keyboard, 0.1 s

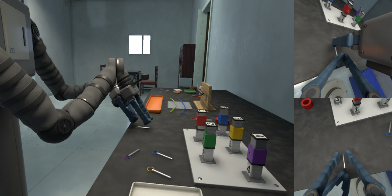R 7 241 738, 54 83 -11, -20 0 -98, 20. L -53 244 755, 51 52 -69, -54 -43 -72, 0. Camera 1103, 0 20 98, 100 -2 0

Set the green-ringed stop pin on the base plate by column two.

-
